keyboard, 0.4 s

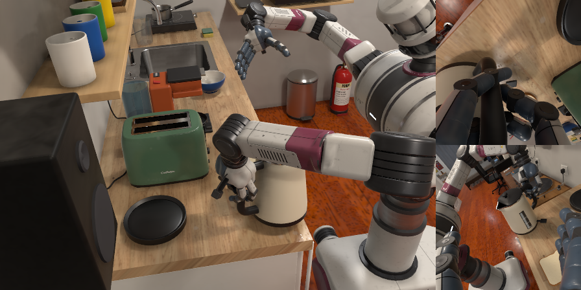R 106 457 1098, 4 31 -95, -93 37 8, 126, tips 0 -75 145, 23 74 147, 0 74 147, -23 74 147. L 1 654 745, -2 94 35, -82 -22 53, 15, tips 0 -5 139, 23 -5 147, 0 -39 149, -23 18 103. Camera 802, -4 57 82, 100 7 0

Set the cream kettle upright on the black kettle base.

L> r16 x15
